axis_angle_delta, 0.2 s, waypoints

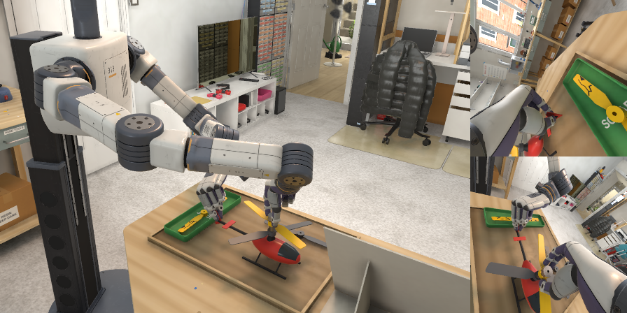R 637 -297 963, 0 2 -100, -24 97 2, 29, tips 15 25 124, 24 69 125, 6 69 125, -10 40 66, -22 39 59. L 483 -215 894, 38 -31 -87, 48 87 -10, 0, tips 16 -40 124, 17 -52 126, 6 -45 62, -10 -44 56, -22 -42 51. Base. Camera 669 -1157 1521, -14 90 -42, 99 16 3

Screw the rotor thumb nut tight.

right position: 0.0 0.0 0.2; rotation: -0.26 -0.07 0.96 3.7; gripper: 2.9; thumb: 0.0 0.0 0.0; ring: 0.0 0.0 0.0; little: 0.0 0.0 0.0
left position: 0.0 0.0 0.0; thumb: 0.2 -1.1 -0.4; index: 0.1 1.2 -0.4; middle: 0.0 0.0 0.0; ring: 0.0 0.0 0.0; little: 0.1 0.0 0.0
base: 0.0 0.0 0.0
